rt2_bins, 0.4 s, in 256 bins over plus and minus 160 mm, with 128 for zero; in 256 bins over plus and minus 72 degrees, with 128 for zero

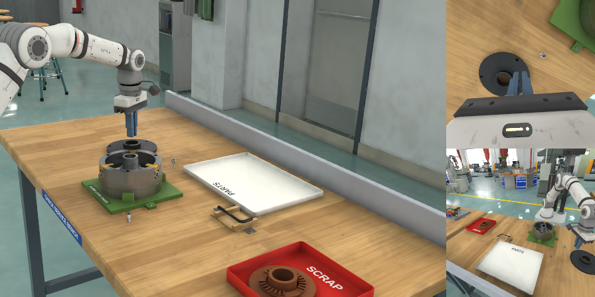R 623 311 80, 0 -1 -100, -81 -59 0, 6. Camera 98 -1075 580, 49 80 -35, 86 -51 4

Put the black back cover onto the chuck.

0 143 168 114 128 128 159 237
